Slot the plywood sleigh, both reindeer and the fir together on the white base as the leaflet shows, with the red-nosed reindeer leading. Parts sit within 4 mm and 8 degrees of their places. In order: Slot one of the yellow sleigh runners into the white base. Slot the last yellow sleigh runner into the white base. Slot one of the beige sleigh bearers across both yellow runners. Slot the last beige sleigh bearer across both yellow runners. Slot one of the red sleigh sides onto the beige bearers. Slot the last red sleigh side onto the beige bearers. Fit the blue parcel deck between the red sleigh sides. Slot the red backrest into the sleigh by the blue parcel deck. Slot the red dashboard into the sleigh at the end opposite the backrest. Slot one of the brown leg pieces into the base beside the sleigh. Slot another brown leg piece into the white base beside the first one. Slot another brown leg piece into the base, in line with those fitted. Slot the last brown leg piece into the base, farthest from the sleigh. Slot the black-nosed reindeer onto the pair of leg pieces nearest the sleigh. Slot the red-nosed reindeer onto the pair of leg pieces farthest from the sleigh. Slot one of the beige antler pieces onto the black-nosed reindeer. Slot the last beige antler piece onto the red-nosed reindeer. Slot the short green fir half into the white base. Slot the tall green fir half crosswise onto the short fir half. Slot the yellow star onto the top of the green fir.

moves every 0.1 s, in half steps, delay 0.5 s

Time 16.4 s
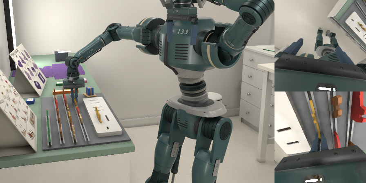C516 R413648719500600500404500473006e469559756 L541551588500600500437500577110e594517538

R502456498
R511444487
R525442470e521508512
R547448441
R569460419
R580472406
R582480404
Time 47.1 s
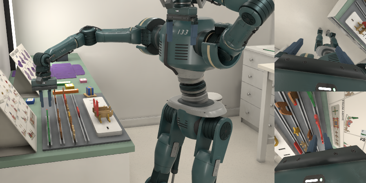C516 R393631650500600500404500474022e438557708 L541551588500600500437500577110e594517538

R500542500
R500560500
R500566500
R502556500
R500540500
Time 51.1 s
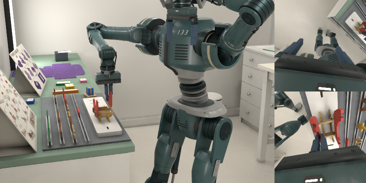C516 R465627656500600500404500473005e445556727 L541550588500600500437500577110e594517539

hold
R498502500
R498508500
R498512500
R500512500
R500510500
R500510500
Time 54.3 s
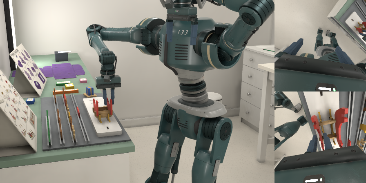C516 R465629657500600500403500475022e445557728 L541551588500600500437500577110e594517539

R460508610502592500500
R460510608502592500500
R458514612502592500500
R458514610502590500500e583518529
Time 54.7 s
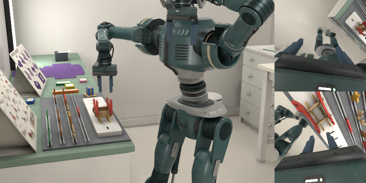C516 R459620673500600499402500518046e459557748 L541551588500600500437500577110e594517539

R458514612502592500500e572520519
R458516610502590502500e557514513
R458516610502590502500e543506508
R458518608502590500500e531510505
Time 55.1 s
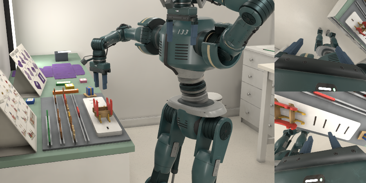C516 R451622697500600500436500577052e483562765 L541551588500600500437500577110e594517538

R458520610500592500500e520510502
R458524610500590500500e508512499
R459526604502586500500e496508498
R464530590502574500500e488508497
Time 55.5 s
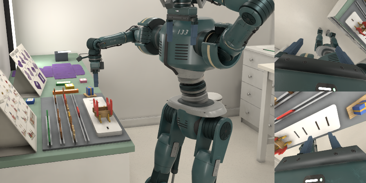C516 R442625721500600500499500600052e499565769 L541551588500600500437500577110e594517538

R475532561502550502500e488508497
R485526536502528502500e490508497
R493512513502512500500
R496502502
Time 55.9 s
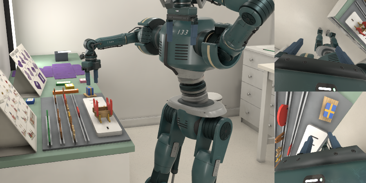C516 R433629745501600499562500578052e504567770 L541550588500600500437500577110e594517539

hold
hold
R500500498
hold
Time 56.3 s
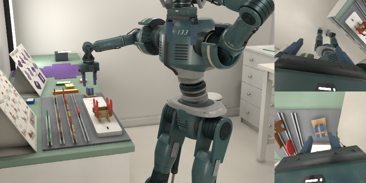C516 R428635759500600499588500547052e502569769 L541550588500600500437500577110e594517539

hold
hold
R500518502
R500536504
R498538502
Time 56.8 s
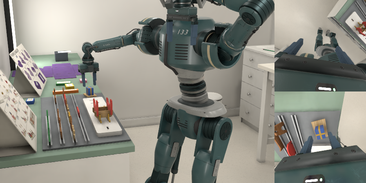C516 R428636760500600500589500546052e501569769 L541551588500600500437500577110e594517539

R498532500
R500518500500500502500
hold
hold
R500500500500500500460
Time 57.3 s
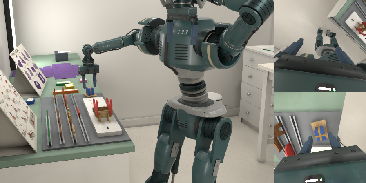C516 R428639760501600500589499546052e501569769 L541551588500600500437500577110e594517538

R500500500500500500460
R500500500500500500460
R500500500500500500462
hold
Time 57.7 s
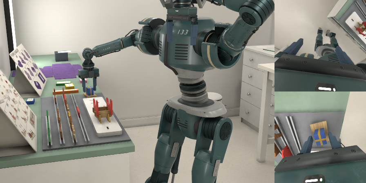C516 R428644760500600500589500546052e500569769 L541551588500600500437500577110e594517539

hold
hold
hold
R500478500
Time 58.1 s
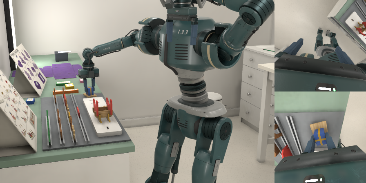C516 R428644760500600500589500546032e500569769 L541551588500600500437500577110e594517539

R502458498500496500500e512496503
R506448481500484500500e512496503
R510448459500468500500e510494503
R519450428500444500500e508488503
R527456403500424498500e500488502
R532460391500412498500e492488501
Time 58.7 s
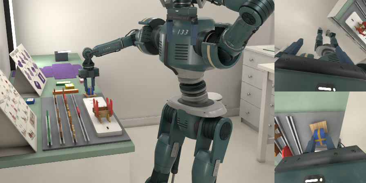C516 R428642760500600500589500546031e500569769 L541551588500600500437500577110e594517539

R534464386498408498500e482492498
R534466386498408500500e471490495
R532468385498408500500e457488492
R534470384498408500500e447492487
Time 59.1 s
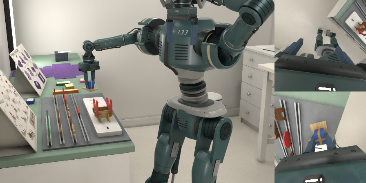C516 R430631751499600500575500566031e503567770 L541551589500600500437500577110e594517539

R534470384498410498500e432488480
R532472385500408498500e417482473
R532474385500408500500e408484462
R534474384498408500500
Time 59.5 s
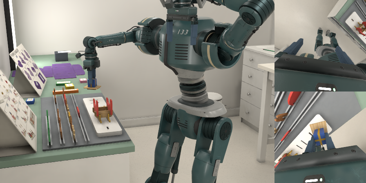C516 R437623727500600500518500598031e500565769 L541550588500600500437500577110e594517539

R534476384498408498500
R534478384498408498500
R532480385498408500500
R532486387498410500500
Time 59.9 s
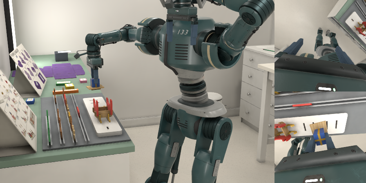C516 R444616702500600501451500587031e485562765 L541551589500600500437500577110e594517539

R529494397498418498500
R519510426498442498500e452482418
R510524459498468500500
R503520484498488500500
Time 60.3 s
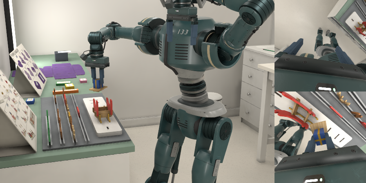C516 R451611677500600500407500536031e463557752 L541551588500600500437500577110e594517539

hold
hold
hold
hold
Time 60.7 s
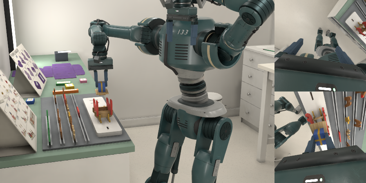C516 R457610656500600500402500478031e447551731 L541551588500600500437500577110e594518539

hold
hold
R500502500
R500506500500500502500
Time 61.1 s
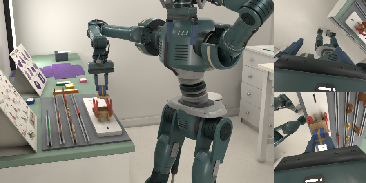C516 R458613654500600500404500473031e446552728 L541551588500600500437500577110e594518539

R502510502498500502500
R502512500
R500512500
R498510500
R498512502
R498516502
R498518502
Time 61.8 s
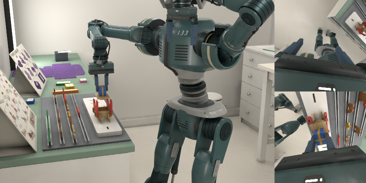C516 R458614654499600499404499473031e446552729 L541551588500600500437500577110e594518539

R498518502
R498518502
R498518504
R498520504
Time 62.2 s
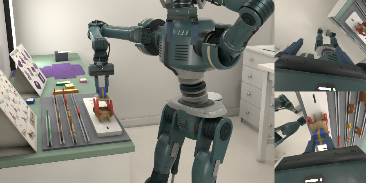C516 R458616654500600498404499473031e446553729 L541551588500600500437500577110e594518539

R498520504
R500512500
R502510500
R502510500
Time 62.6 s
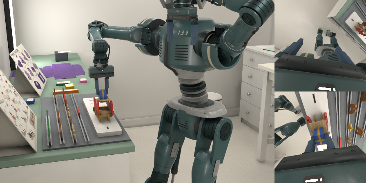C516 R458618654500600497404499473031e446554729 L541551588500600500437500577110e594518539

R500510500
R498510500
R500512500
R500512500
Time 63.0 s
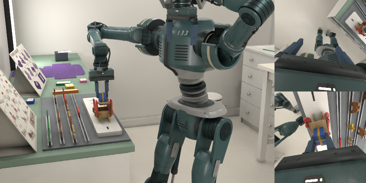C516 R458622654499600499404499473031e445555728 L541551588500600500437500577110e594518539

R500512500
R500510500
R500510500
R500512500
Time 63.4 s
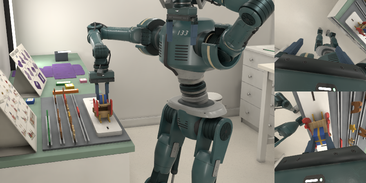C516 R458624654499600499404499473031e445555728 L541551588500600500437500577110e594518539

R500512500
R500512500
R500500500
hold
